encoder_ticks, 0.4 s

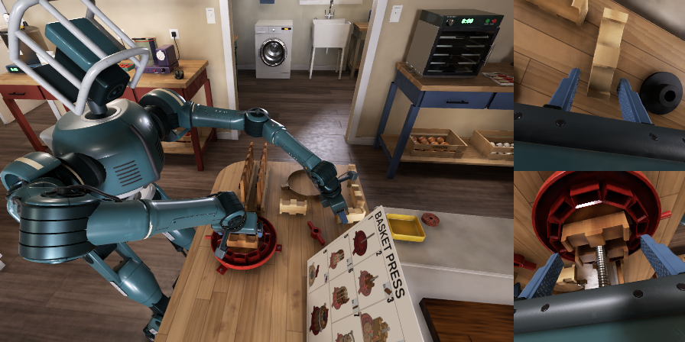R joints 116 20 -128 101 -45 41 126, 420 -2 900, -11 41 -90, -96 -28 -1, 106. L joints 84 22 -100 51 -110 65 -116, 686 248 830, 37 20 -91, 48 -88 0, 52. Torso joints 342. Base. Camera 665 -440 1504, -31 73 -61, 93 38 -2
3364,2280,591,3200,1532,2520,3476,106,3005,2302,913,2625,801,2787,733,52,342,0,0,2048

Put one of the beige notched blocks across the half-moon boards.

3454,2374,588,3252,1511,2672,3361,106,3002,2300,912,2622,800,2783,732,12,342,0,0,2048
